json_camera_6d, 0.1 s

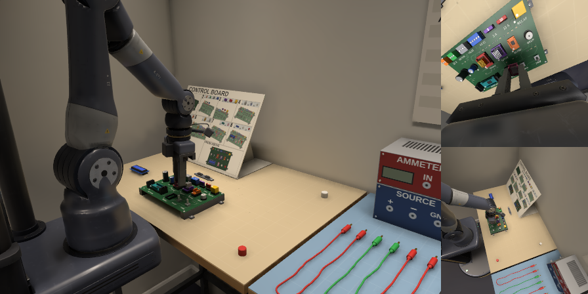R -116 94 956, -2 96 28, 51 25 -82, 19. Base. Camera 1315, -4 -95 -32
{"arm": {"position": [-0.116, 0.094, 0.956], "rotation": [0.861, -0.124, 0.494, 0.509, 0.247, -0.825], "gripper": 0.019}, "base": [0.000, 0.000, 0.000]}

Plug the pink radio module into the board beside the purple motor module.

{"arm": {"position": [-0.140, 0.106, 0.964], "rotation": [0.740, -0.170, 0.650, 0.672, 0.209, -0.710], "gripper": 0.000}, "base": [0.000, 0.000, 0.000]}
